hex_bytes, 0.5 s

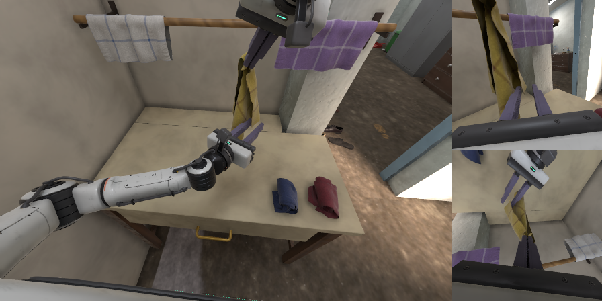R 59 159 423, -20 76 62, -95 -31 8, 2. L 94 361 427, 58 11 81, 81 0 -58, 31. Base. Head 6 49. Camera 1358, 0 75 66, 100 0 0

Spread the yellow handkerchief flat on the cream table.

800800800800800800F578008008007F9807809FFF800800800800800
